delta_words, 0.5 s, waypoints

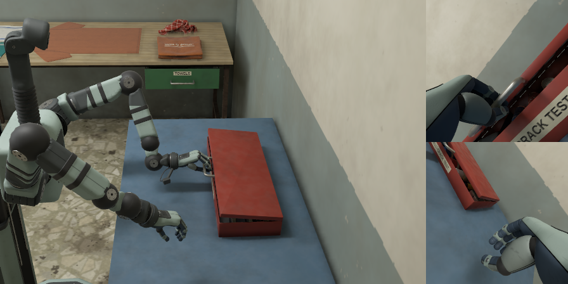R -90 977 1093, 15 99 8, 90 -17 41, 19, tips 12 23 104, 18 55 105, 4 55 106, -11 55 102. L 12 1041 1532, 79 61 6, -60 79 -5, 0, tips 13 -35 103, 18 -44 105, 4 -39 105, -10 -38 102. Base. Camera 1132, 1 52 86, 100 -3 0

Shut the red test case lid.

R right 0t500499500i500500500m500500500r500500500 L left 2 down 6 tipright 1t499497500i499502499m500500500r500500500 B500500500
